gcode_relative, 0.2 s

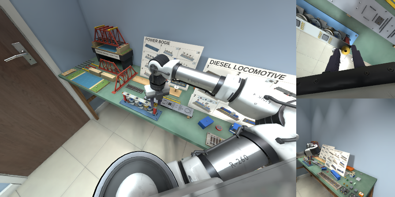R 571 -139 103, 0 0 -100, 2 -100 0, 29. Base. Camera 247 -19 513, 66 -16 -73, -23 -97 0

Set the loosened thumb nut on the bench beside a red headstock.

G91 G1 X0.0 Y0.0 Z0.0 A-0.3 B0.0 C-25.5 S29.0
